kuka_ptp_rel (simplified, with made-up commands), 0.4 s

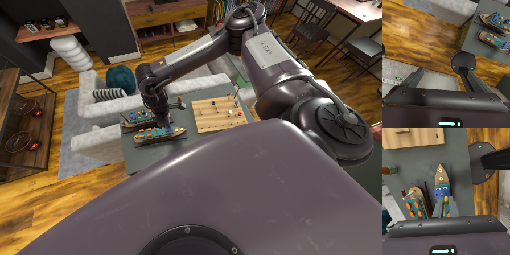R joints 91 26 -108 106 -73 -4 100, 410 -76 181, -1 -1 -100, -94 35 0, 12. L joints 12 139 3 118 -78 50 120, 348 385 499, 0 0 -100, 0 -100 0, 110. Torso joints 873. Base. Head -31 65. Camera 108 -30 744, 36 -23 -90, -52 -85 0

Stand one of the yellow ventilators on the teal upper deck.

R: PTP_REL {A1 -4.83, A2 -8.50, A3 -3.13, A4 -10.56, A5 4.75, A6 -1.70, A7 -1.72}
R: GRIP(0.0)
L: PTP_REL {A1 0.08, A2 0.04, A3 0.08, A4 0.09, A5 -0.04, A6 0.06, A7 0.08}
